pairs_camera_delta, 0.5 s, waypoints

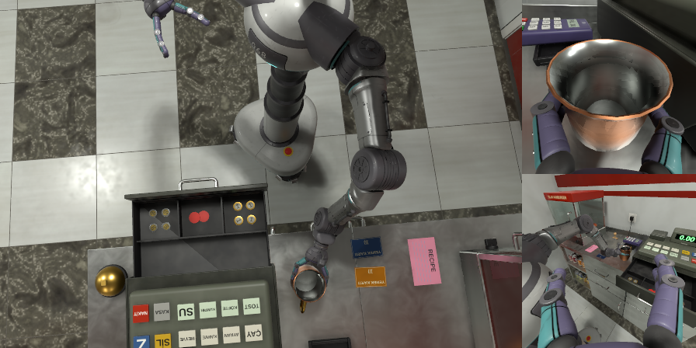R -144 -260 681, 64 77 5, -75 64 -16, 83, tips 0 -50 96, 8 49 97, -8 49 97. L 122 277 938, -28 93 22, -95 -30 5, 68, tips 0 39 97, 8 -40 97, -8 -41 97. Camera 1039, 0 -17 -99

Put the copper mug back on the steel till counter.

R: position x=+0 y=-1 z=+0 | L: position x=-1 y=+2 z=+10 rotation rx=+0.0 ry=+0.0 rz=+0.1 grip=-15 thumb thumb_x=+0 thumb_y=-10 thumb_z=+1 index index_x=+0 index_y=+9 index_z=+1 middle middle_x=+0 middle_y=+9 middle_z=+1
